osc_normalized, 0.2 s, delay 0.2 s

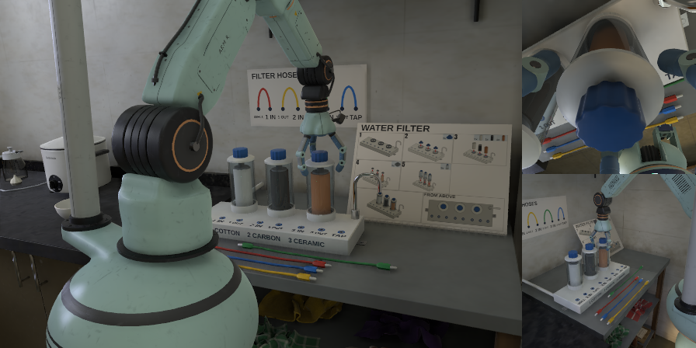R 527 115 191, 2 0 -100, -60 -80 -1, 87, tips 0 -52 146, 45 25 146, -44 27 146. Base. Camera -372 -605 495, 66 70 -27, 71 -70 -6

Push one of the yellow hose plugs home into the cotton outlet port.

[0.002, 0.000, 0.183, 0.000, 0.000, 0.000, -0.23, 0.000, 0.000, 0.000, 0.000, 0.000, 0.000, 0.000, 0.000, 0.000, 0.000, 0.000, 0.000]
